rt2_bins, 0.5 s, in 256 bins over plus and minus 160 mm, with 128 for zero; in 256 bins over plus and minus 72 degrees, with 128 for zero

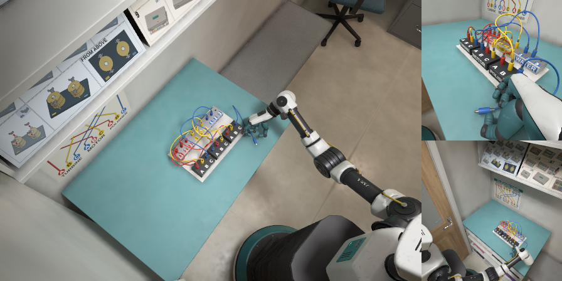R 584 -223 22, -34 41 -85, 77 64 0, 18, tips 17 24 106, 17 70 108, 6 44 74, -10 40 66, -21 39 59. Base. Camera 371 375 1272, 25 -32 -91, -72 -69 5

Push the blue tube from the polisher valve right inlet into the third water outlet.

0 124 133 110 128 128 128 206 128 128 128 128 128 128 128 128 128 128 128 128 128 128 128 128 128 128
